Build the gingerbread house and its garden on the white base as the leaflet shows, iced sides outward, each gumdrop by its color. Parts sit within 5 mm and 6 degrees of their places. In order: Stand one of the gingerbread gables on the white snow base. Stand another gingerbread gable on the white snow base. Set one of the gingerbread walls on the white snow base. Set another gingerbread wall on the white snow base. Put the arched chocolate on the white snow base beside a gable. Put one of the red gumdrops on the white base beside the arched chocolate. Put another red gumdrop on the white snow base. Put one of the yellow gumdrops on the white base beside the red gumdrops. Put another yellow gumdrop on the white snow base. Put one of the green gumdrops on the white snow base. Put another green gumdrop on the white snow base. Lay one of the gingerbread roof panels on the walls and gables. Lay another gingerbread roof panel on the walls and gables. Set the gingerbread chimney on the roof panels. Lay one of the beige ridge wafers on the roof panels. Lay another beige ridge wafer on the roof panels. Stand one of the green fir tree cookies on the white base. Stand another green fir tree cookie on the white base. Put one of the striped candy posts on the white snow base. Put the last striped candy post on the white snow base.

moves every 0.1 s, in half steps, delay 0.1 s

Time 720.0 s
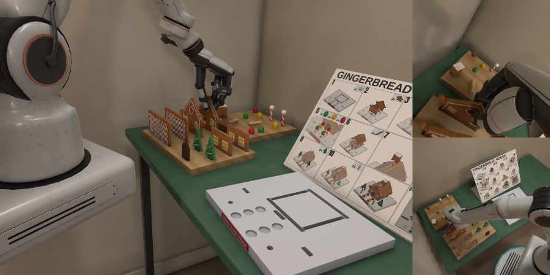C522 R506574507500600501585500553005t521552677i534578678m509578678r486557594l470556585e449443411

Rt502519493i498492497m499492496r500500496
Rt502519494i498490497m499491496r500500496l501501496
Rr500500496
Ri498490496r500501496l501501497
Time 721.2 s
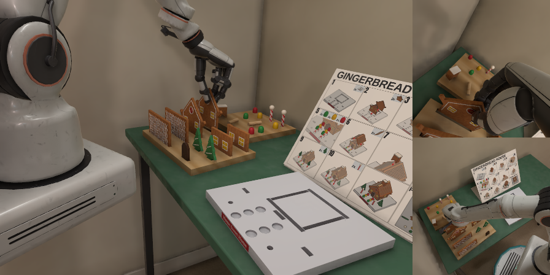C522 R507564506500600501587500549003t522554677i534578678m509578678r486559581l469559573e446439405

R530442449500546500500
R534452442498550499500
R535460440498550499500
R535464440498552499500
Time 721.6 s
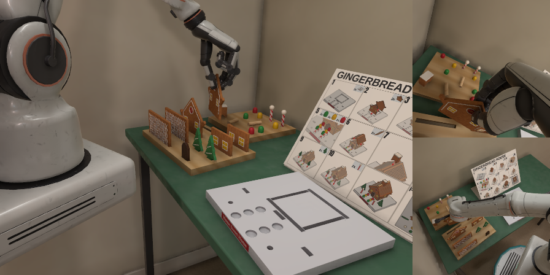C522 R513552495500600501599500516003t522554677i534578678m509578678r486560580l469559572e445437400

R535470440498550499500
R534476442496550499500
R534478442496550499500
R534482442498550499500
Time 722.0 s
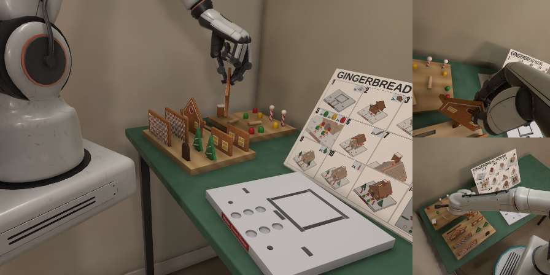C522 R521546482501600501598500478003t522554677i534578678m509578678r486560580l469559572e446437400

R534484442498550499500
R535486440496550500500
R534488442496550500500
R532490442498550499500
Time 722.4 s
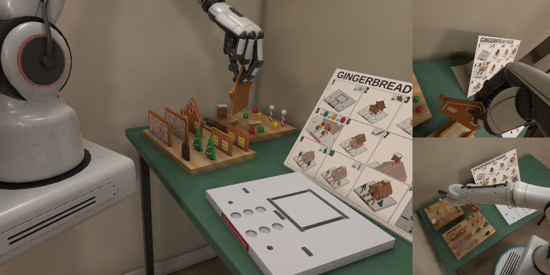C522 R528543470500600501583500444003t522554677i534578678m509578678r486560580l469559572e450439402

R532492442498550499500
R532494443498550499500
R532498443498550499500
R532500442496552499500
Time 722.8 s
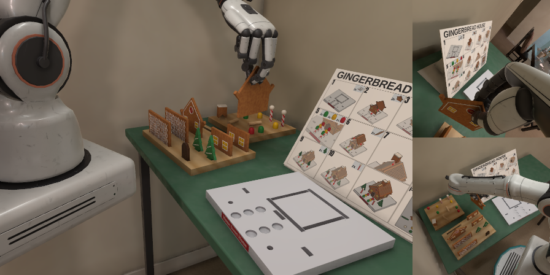C522 R535541458501600500556500417003t522554677i534578678m509578678r486560580l469559572e456441404

R532500442496550500500
R534502442497550501500
R533504440498550499500
R532506442498550499500
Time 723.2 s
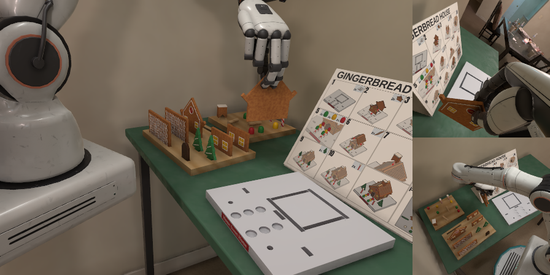C522 R542542446500600499521499402003t522554677i534578678m509578678r486560580l469559572e465445406

R532508442498550499500
R533512440500550500500
R531512439500550500500
R530514441497548501500
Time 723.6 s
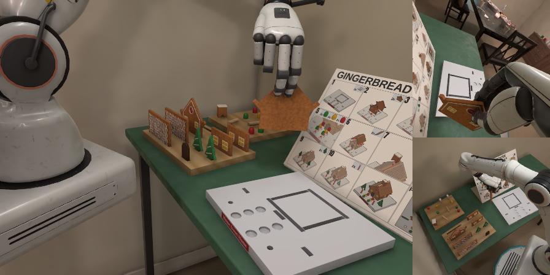C522 R549543435500600499487499401003t522554677i534578678m509578678r486560580l469559572e473449405

R531518439497548501500
R531520439500548500500
R531522439500548500500
R532528437500550500500
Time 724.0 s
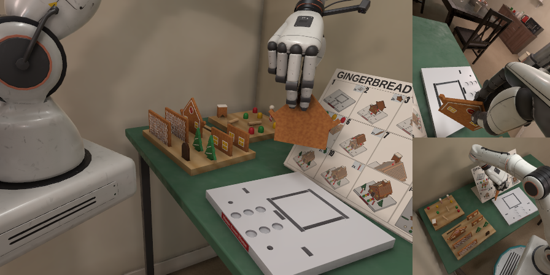C522 R557548420499600499447498415003t522554677i534578678m509578678r486560580l469559572e487457401

R532532437500548500500
R529534440500544500500
R527536446500540500500
R523540451500536500500
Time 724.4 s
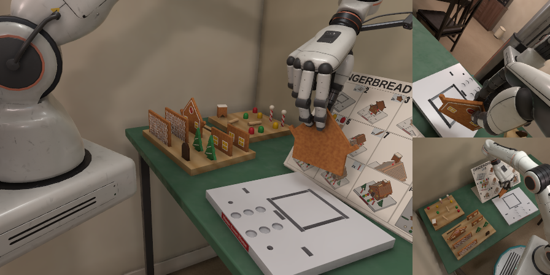C522 R564556407497600499420497440003t522554677i534578678m509578678r486560580l469559572e498466395

R516540463500532500500
R509536476501526498500
R506532485501516498500
R500524494501508498500
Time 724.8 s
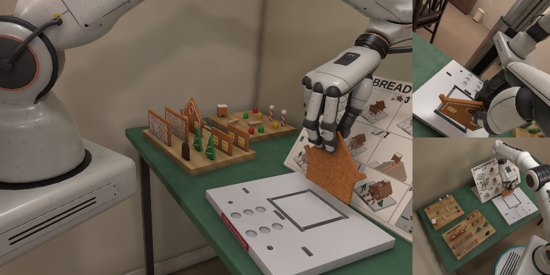C522 R568565400496600499409496459003t522554677i534578678m509578678r486560580l469559572e503472391

R498514499
R498504499
hold
hold
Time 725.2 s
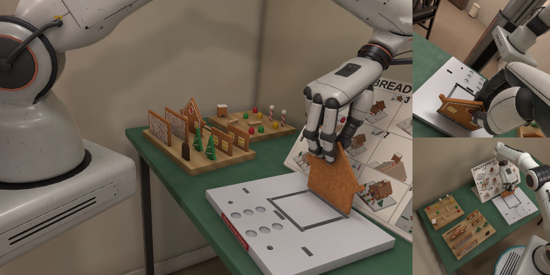C522 R568568400497600500408497461003t522554677i534578678m509578678r486560580l469559572e504473391

hold
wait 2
R495498502
hold
R496496500
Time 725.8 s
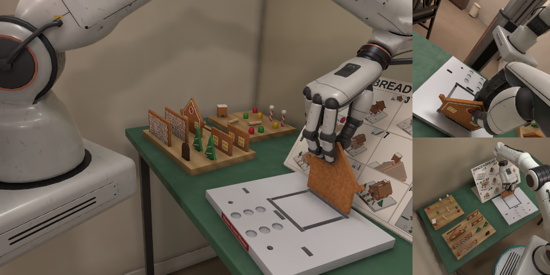C522 R568568400497600500408497461003t522554677i534578678m509578678r486560580l469559572e504472391

hold
hold
R498500499
R499502497
R500506496
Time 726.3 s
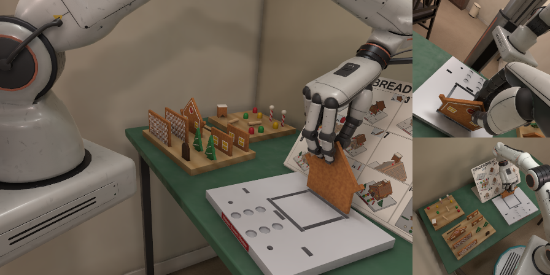C522 R568568400497600500408497461003t522554677i534578678m509578678r486560580l469559572e504473391

R500508496
R498508499
R498506499
R498508499
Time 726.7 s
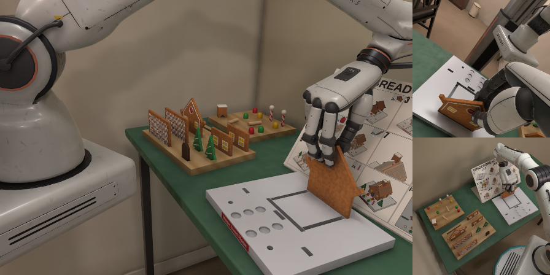C522 R568570400497600500408497461003t522554677i534578678m509578678r486560580l469559572e504473391

R498508499
R497508501
R496508500
R496508499
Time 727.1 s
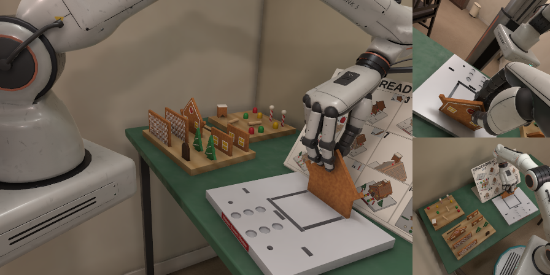C522 R568572400497600500408497461003t522554677i534578678m509578678r486560580l469559572e505474391

R499504497
R498500499
hold
hold
Rt501512496i498493498m500495498
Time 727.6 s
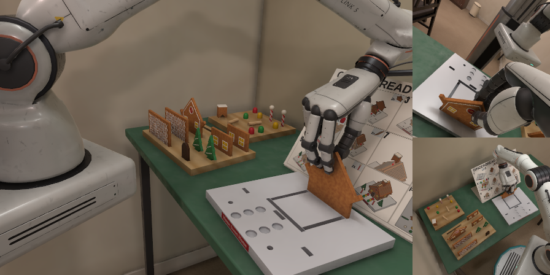C522 R568573400497600500408497461004t521553677i534578678m509579678r486560580l469559572e505475391

Rt500503499i500498499m500499499
Rt500499500i500501500m500501500
Rt500499500i500502500m500501500
Rt500498500i500502500m500502500
Rt500498500i500502500m500503500
Rt500494500i500506500m500507500r500499502l500499502
Rr500496505l501496504
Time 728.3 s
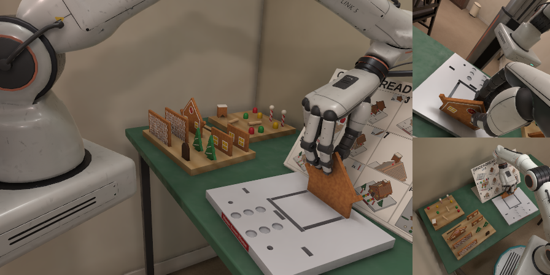C522 R568574400497600500408497461010t521551677i534581678m509582678r486560580l469559572e505475391

Rr500498508l500499506
Rt500499500i500502500m500501500r500499506l501499504
R498494499r500500504l500501505
R498480499r500500503
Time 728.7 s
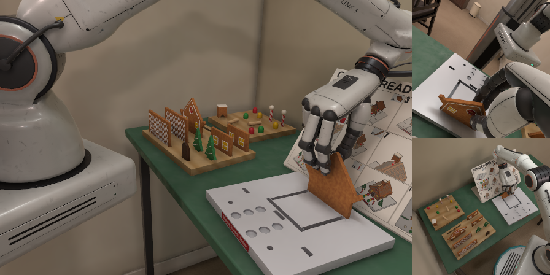C522 R568574400497600500408497461019t521546677i534586678m509587678r486557588l469557578e505475391

R498462499r500500503l500500502
R496440500r500500503l501500502
R490430511r500500503
R472436536r500500503l501500502
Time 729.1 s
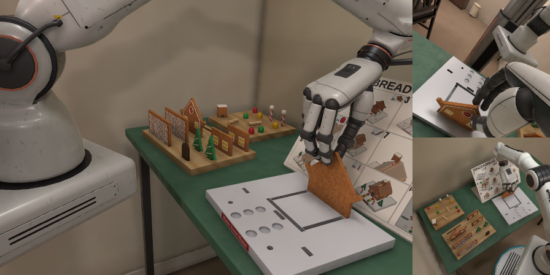C522 R568564400497600500408497461020t521546677i534587678m509587678r486557591l469557582e502470390

R452450561499500502500l500499501
R439464578501498503500l500499501
R436474581506496502500l500499501
R437482579507496503500l501499501
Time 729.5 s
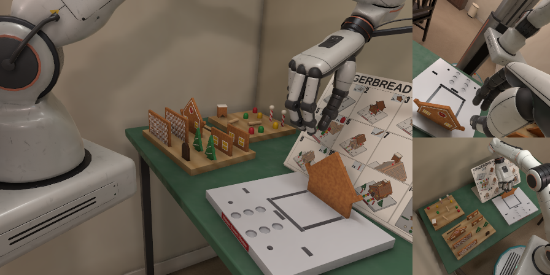C522 R558554413497600501408498460020t521546677i534587678m509587678r486557594l469556584e494462395

R436486581507496505500
R438488581509496505500
R436490581509496503500
R437490577509496503500
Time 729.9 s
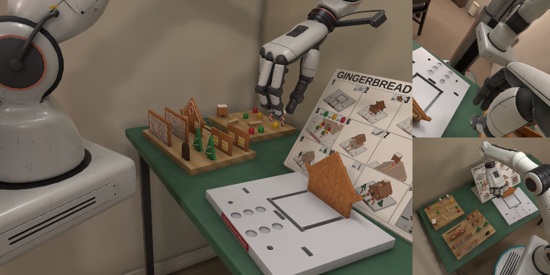C522 R544551431495600506410498457020t521546677i534587678m509587678r486557594l470555584e487457401

R436492581511494504500
R438494580511494506500
R438494580511494506500
R438494580511494504500
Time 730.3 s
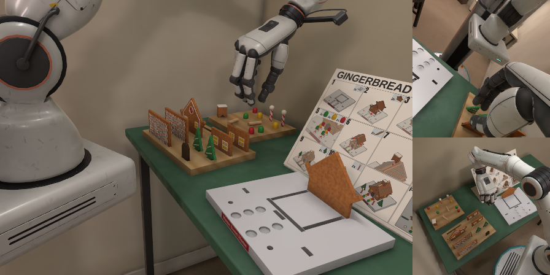C522 R532550447492599511412498453020t521546677i534587678m509587678r486557594l470555584e482455405

R438496580509494503500
R438498580509496503500
R438500580509496503500
R439500578509496503500
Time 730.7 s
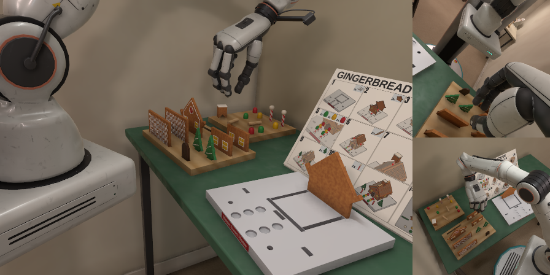C522 R518550465489598517414499450020t521546677i534587678m509587678r486557594l470555584e477455410

R438500580509496503500
R438502580507496503500
R440506576507496503500
R442510575
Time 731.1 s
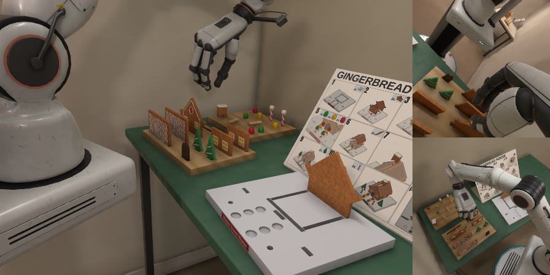C522 R503550485486597521415499447020t521546677i534587678m509587678r486557594l470555584e472458419

R446512570
R452516561
R462520552
R474524535
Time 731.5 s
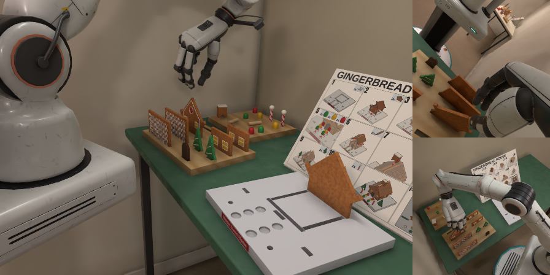C522 R491554500486597521416499446020t521546677i534587678m509587678r486557594l470555584e470463427

R482526521
R492526510
R499520502
hold
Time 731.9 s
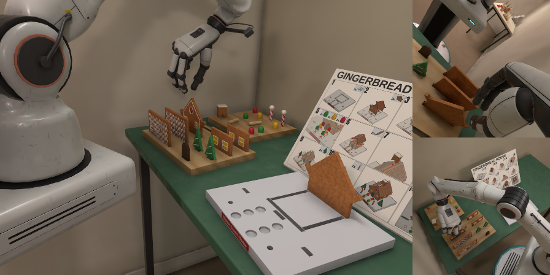C522 R488559505486597522416500446020t521546677i534587678m509587678r486557594l470555584e469465429

hold
hold
hold
hold
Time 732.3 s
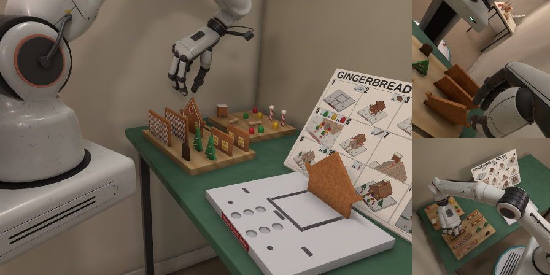C522 R488560505486596523416500446020t521546677i534587678m509587678r486557594l470555584e470465429

hold
R501500496
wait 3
R501528496
R502558494
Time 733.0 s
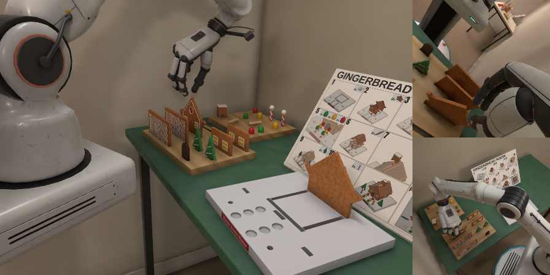C522 R488561505486596523416500446020t521546677i534587678m509587678r486557594l470555584e470466430

R502566494
R501552496
R500536496
R500522496
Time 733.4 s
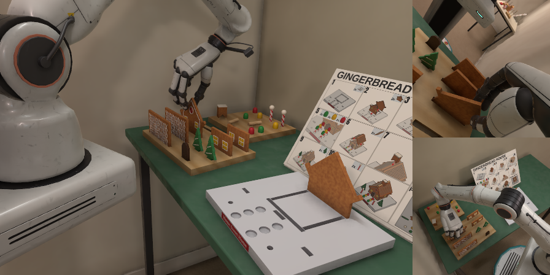C522 R489574504485596522416500446020t521546677i534587678m509587678r486557594l470555584e472470432

R501508498
hold
hold
hold
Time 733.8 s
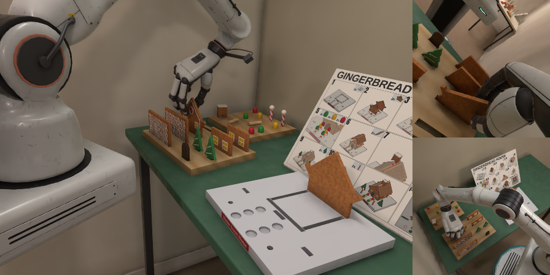C522 R489576504486596523416500446020t521546677i534587678m509587678r486557594l470555584e472471432

R499498497t500505500i500495500m500495500
hold
Rt500505500i500494500m500495500
Rt500505500i499494500m500495500
Rt500505500i500494500m500495500
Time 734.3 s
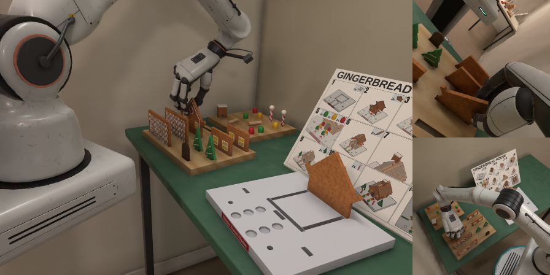C522 R489576504486596523416500446009t521551677i534581678m509582678r486557594l470555584e472471432

Rt500505500i500494500m500495500
Rt500504499i499497499m500498499
Rt501511496i498495497m500496497r500500497l500500498
Rt502519493i498492496m499493496r500500496l501500496
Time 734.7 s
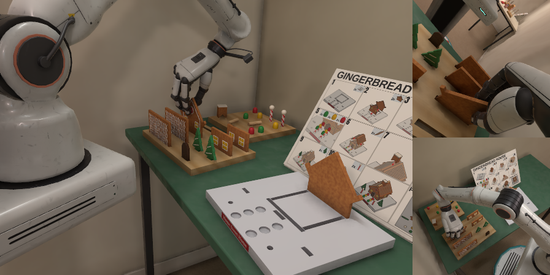C522 R489576504486596523416500446005t521552678i534578679m509578678r486557594l470555584e472471432

Rt502520492i498490496m499492495r500500496
Rt502519493m499491496r500500496l501501496
Rr500500496l501501496
Rr500500496
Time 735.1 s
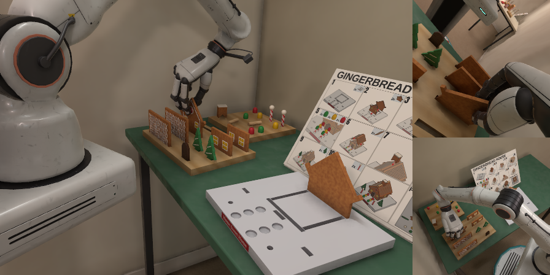C522 R489576504486596523416500446003t521554676i534578678m509578677r486557588l470556579e472471432

Rr500501496l500501497
Rr500501496l500501497
R501490498
R501474498r499501497l500501497
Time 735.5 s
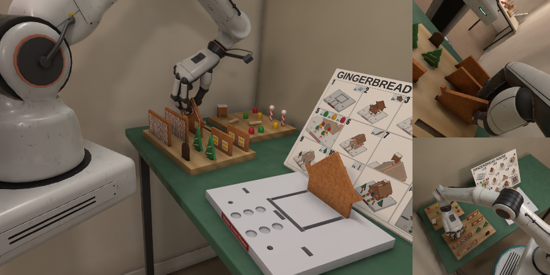C522 R489576504485596523416500446003t521554676i534578678m509578678r487557583l470557575e472471432

R499454497
R500438496r499502498l500501498
R507428481
R520426456
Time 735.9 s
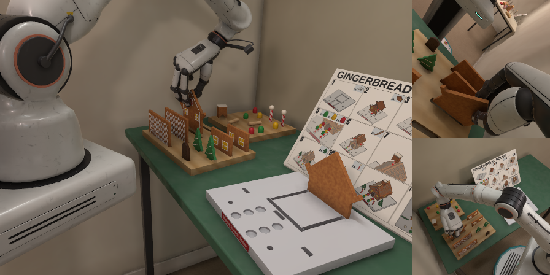C522 R489566504486596523416500446003t521554676i534578678m509578678r486559581l469559573e470465429

R533436435r500502499l500501500
R540452421
R543466412
R545474408
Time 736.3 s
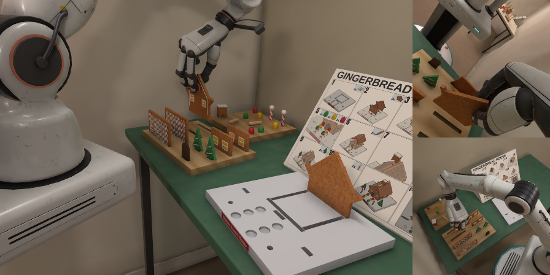C522 R497553489486596524416501446003t521554676i534578678m509578678r486561580l469560572e470455418

R543482407
R546488404
R544490405
R544492405496502500500
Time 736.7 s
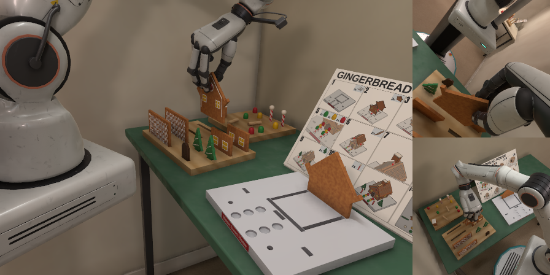C522 R507549470486596524416501446003t521554676i534578678m509578678r486561580l469560572e471449407

R544496403496504500500
R544500403496504500500
R543502403494506500500
R542504405494506498500
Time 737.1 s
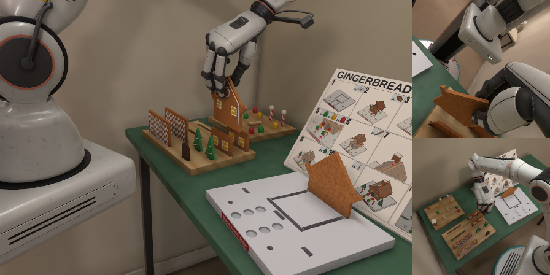C522 R516549449486596524414500449003t521554676i534578678m509578678r486561580l469560572e473447398

R540508404496506499500
R540510404496508500500
R541512402496508500500
R540514404497508501500
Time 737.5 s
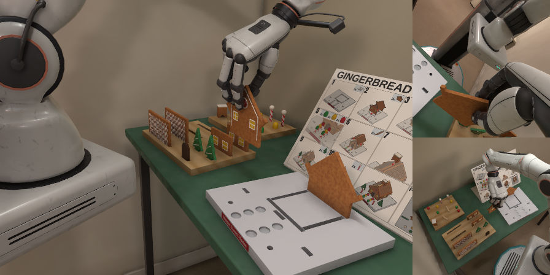C522 R526550429488596523411500454003t521554676i534578678m509578678r486561580l469560572e476446391

R537518405497508501500
R537522405497506501500
R533526410498506499500
R532530414498504499500
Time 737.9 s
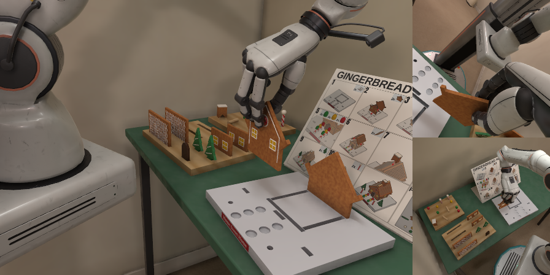C522 R535555408488596524409498459003t521554676i534578678m509578678r486561580l469560572e482448384

R528534425498502499500
R523536438498502499500
R515540454
R507540470
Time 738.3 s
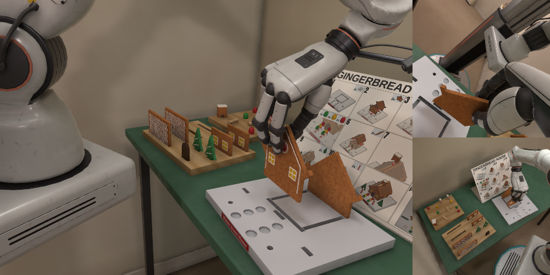C522 R540562394488596524408498461003t521554676i534578678m509578678r486561580l469560572e487451380

R503534486
R500526494
R499516497
hold
